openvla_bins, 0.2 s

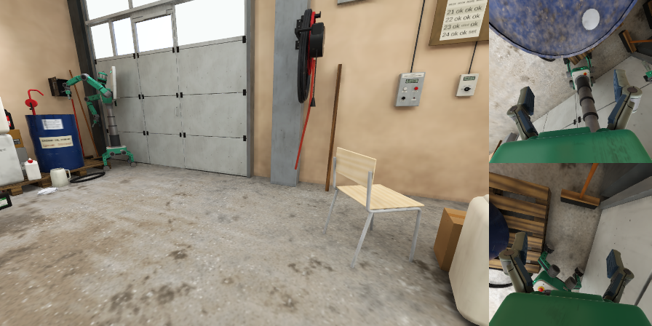R -2951 -719 4060, -25 90 35, 40 -23 89, 116. L -2872 -1044 3344, 1 97 25, -60 -20 78, 116. Base. Camera 1068, 0 -97 -25

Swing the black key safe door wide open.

158 150 133 120 133 108 254 128 128 128 128 128 128 255 128 128 128
